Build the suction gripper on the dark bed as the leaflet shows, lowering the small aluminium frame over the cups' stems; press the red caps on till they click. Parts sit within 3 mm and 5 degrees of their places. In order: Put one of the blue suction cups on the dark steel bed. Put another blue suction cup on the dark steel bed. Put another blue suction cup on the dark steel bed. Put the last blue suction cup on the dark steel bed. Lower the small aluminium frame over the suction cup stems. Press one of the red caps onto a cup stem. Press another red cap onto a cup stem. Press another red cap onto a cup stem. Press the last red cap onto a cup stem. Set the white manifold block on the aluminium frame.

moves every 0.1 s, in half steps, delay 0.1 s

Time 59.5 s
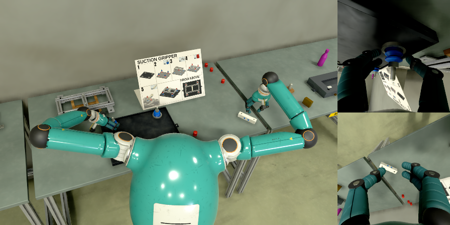C546 R628765513500599514400500501035t500473646i512525646m488526647e659734442 L439804517548575545431501572053t500536646i512465647m488466646e389728427

L492432506498496501500e505498473
L483408516495488504500t500496500i500504500m500504500e506496480
L466414536487472510500t500497500i500502500m500502500e502488510
L446436556479458516500t500493499i500505500m500505500
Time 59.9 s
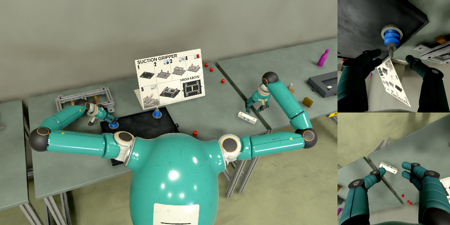C546 R628765513500599514400500501035t500473646i512525646m488526647e659733442 L436788520543578546426501567050t500534646i512466647m488467646e390726424

L437464569473450517500t500498500i500501500m500501500
L433486575470446516500t500495499i500504499m500504499
L431498576471446513500t500501500i500501500m500501500
L431500574469446510500t500501500i500501500
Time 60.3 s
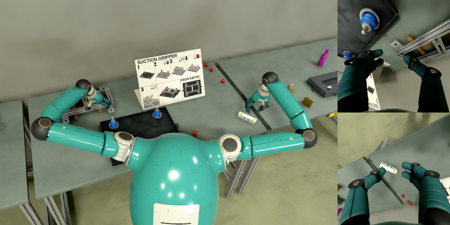C546 R628765513500599514400500501035t500473646i512525646m488526647e659733442 L421781535516590540406501534043t500530645i512470646m488470646e388728444

L429502575468446506500
L429504575467446504500
L433508570470450501500
L439512563471454500500
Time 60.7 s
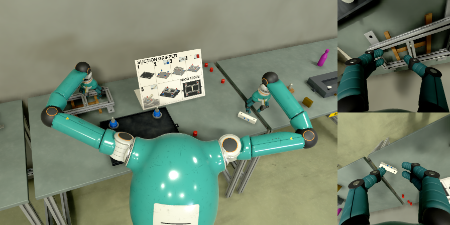C546 R628765513500599514400500501035t500473646i512525646m488526647e659733442 L405781550501598519400502494044t500531645i512470646m488470646e391739470

L446526556475460498500
L456546547479466498500
L470548531487478500500
L486538513496490500500
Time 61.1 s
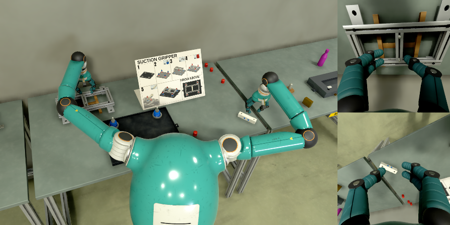C546 R628765513500599514400500501035t500473646i512525646m488526647e659733442 L395788561501600501406501465044t500531645i512470646m488470646e399745488

L495522503
L498508501501500502500
hold
hold
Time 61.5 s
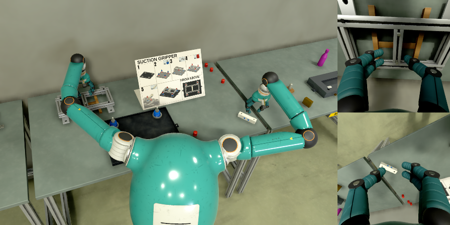C546 R628765513500599514400500501035t500473646i512525646m488526647e659733442 L393792562501600500407501463044t500531645i512470646m488470646e399746488

hold
L499500498
L494504492
L491510485501498502500
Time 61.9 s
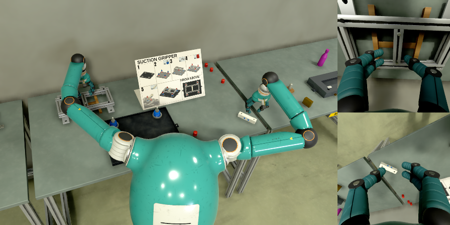C546 R628765513500599514400500501035t500473646i512525646m488526647e659733442 L393792561501600500407501463044t500531645i512470646m488470646e399746488

L492526488
L496542495t500496500i500504500m500504500
L498550496t500495500i500505500m500505500
L499546498e495510494
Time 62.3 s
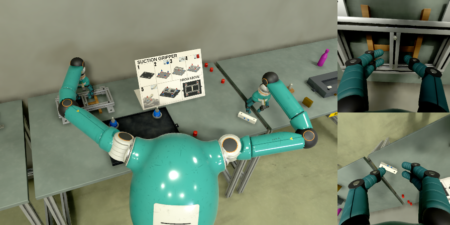C546 R628765513500599514400499501035t500473646i512525646m488526647e659733442 L392799559500600500407500462041t500529645i512471646m488472646e397749485

L500534500t500496500i500505500m500505500e498504501
L501522502t500496500i500505500m500505500
L500510500t500496500i500505500
Lt500496500i500505500m500504500
